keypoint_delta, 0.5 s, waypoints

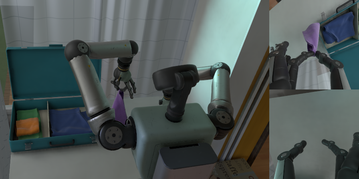R 361 1175 1375, 15 98 13, 27 8 -96, 43, tips 0 -31 145, 23 102 129, 0 30 147, -23 103 129. L 39 917 1235, -3 99 13, -95 -7 31, 0, tips 0 11 143, 23 -77 145, 0 -7 144, -23 -78 145. Base. Camera 1320, 8 59 80, 99 -13 0

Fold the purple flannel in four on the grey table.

R499500502499501500502500492t500500500i500500500m500500500r500500500 L517488540504500497497499505t500477487i500500500m500532478r500500500 B500500500
